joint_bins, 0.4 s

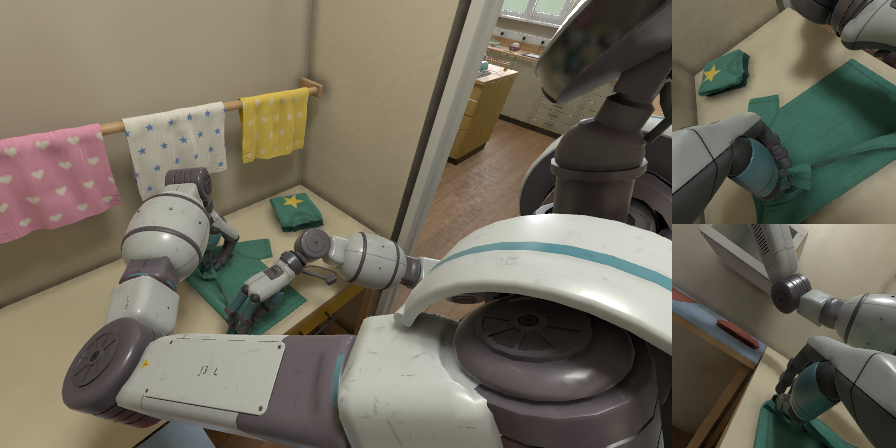R joints 37 21 -39 107 81 -54 -55, 523 150 837, 3 57 -82, 5 82 58, 0, tips 21 50 151, 30 69 154, 5 69 153. L joints 77 25 -61 78 67 -87 -48, 750 90 831, 1 42 -91, 4 91 42, 2, tips 22 -49 152, 30 -71 154, 7 -71 154. Torso joints 493. Base. Camera 116 413 1526, 46 -64 -61, -75 -65 12

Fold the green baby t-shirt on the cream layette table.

128 128 128 128 128 128 128 65 128 126 128 127 130 127 129 129 128 128 128 128 128 128 128 128 66 128 130 128 128 126 128 128 128 126 128 128 128 128
